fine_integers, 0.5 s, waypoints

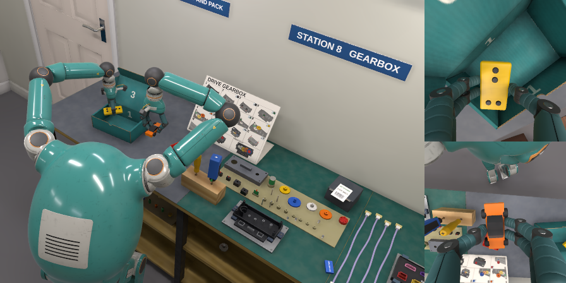R 292 -147 297, 0 1 -100, 27 96 1, 25, tips 0 -21 145, 12 21 146, -12 21 146. L 610 182 95, 6 -2 -100, -87 -49 -4, 45, tips 0 30 145, 12 -32 146, -12 -32 146. Base. Camera -867 -547 1273, 76 11 -64, 21 -97 9
29194,-14669,29729,-4261,-31118,-133,2496,0,-2075,14524,1152,2134,14625,-1151,2129,14596,61041,18157,9453,-27020,15830,-998,4498,0,2990,14520,1152,-3207,14629,-1151,-3229,14635,0,0,0

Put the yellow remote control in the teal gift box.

29242,-14671,29720,-4260,-31113,-130,1017,0,-936,14122,1151,1174,14342,-1152,1084,14237,61540,18068,3026,-27101,15886,-392,3008,0,1721,14213,1151,-2123,14431,-1152,-2156,14441,-11,-23,-1
